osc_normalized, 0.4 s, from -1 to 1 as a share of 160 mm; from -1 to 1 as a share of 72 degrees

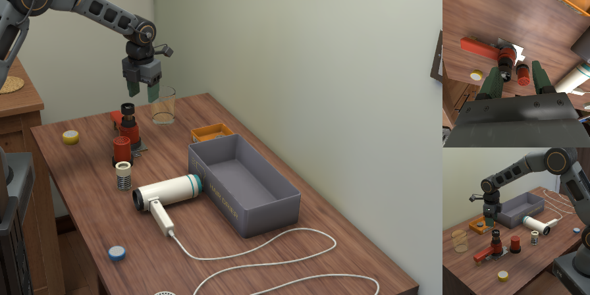R 350 -395 170, 4 -3 -100, -60 -80 0, 55. Base. Camera -1198 -422 919, 85 -11 -51, -11 -99 3

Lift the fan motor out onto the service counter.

[-0.001, 0.251, -0.169, 0.018, 0.028, 0.068, -0.18, 0.000, 0.000, 0.000]
